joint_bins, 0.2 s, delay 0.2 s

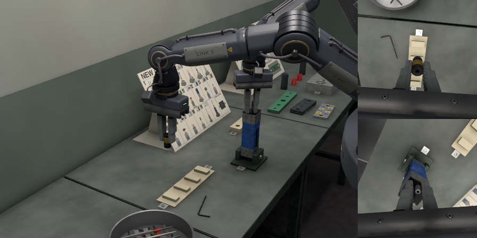R joints -39 50 -3 81 -15 61 -72, 457 78 200, 0 1 -100, 89 46 0, 14. L joints 16 49 10 51 -28 78 -105, 611 370 210, 0 0 -100, 98 -19 0, 18. Torso joints 542. Base. Camera 179 1306 721, 36 -84 -41, -92 -39 -2

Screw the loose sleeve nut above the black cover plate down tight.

120 129 114 126 140 127 180 0 128 128 128 128 128 128 128 28 128 128 128 128
